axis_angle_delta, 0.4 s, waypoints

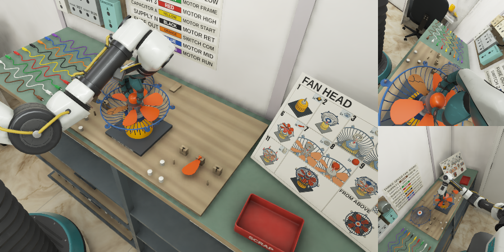R 500 -384 166, 0 0 -100, 22 98 0, 28, tips 14 24 124, 24 67 125, 6 67 126, -10 42 56, -22 42 51. Base. Camera 18 -861 731, 60 35 -72, 52 -85 1

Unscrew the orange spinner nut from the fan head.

position: -0.1 0.0 0.0; rotation: 0.00 0.00 -1.00 36.7; gripper: 4.2; thumb: 0.1 -0.6 0.0; index: 0.0 0.7 0.0; middle: 0.0 0.8 -0.1; ring: 0.0 -0.2 0.4; little: 0.0 -0.2 0.3
base: 0.0 0.0 0.0
